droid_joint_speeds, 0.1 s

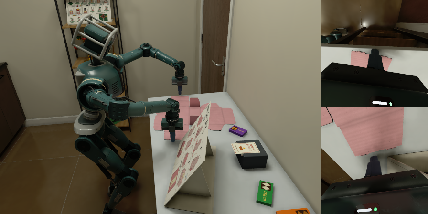R joints 110 56 -123 103 -83 72 -40, 455 -300 21, 1 0 -100, 99 -12 1, 0. L joints 102 43 -114 85 -80 75 -56, 525 259 24, 0 1 -100, 100 -9 0, 0. Torso joints 350. Base. Camera 437 -1374 826, -3 87 -49, 100 1 -5

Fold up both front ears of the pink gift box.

[0.00, -0.47, -0.14, -0.01, -0.27, 0.27, 0.48, 1.00, 0.17, -0.40, -0.35, 0.11, -0.33, 0.10, 0.53, 1.00, 0.002, 0.000, 0.000, 0.00]
